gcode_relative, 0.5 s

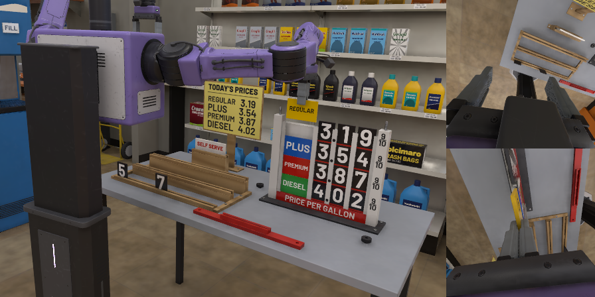R 452 -503 378, 0 0 -100, -98 18 0, 5. L 530 180 564, 0 0 -100, 0 -100 0, 94. Base. Camera -872 -810 558, 88 39 -26, 42 -91 4

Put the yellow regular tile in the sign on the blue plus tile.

T1 G91 G1 X1.2 Y0.0 Z-11.9 A0.0 B0.0 C0.0 S5.6
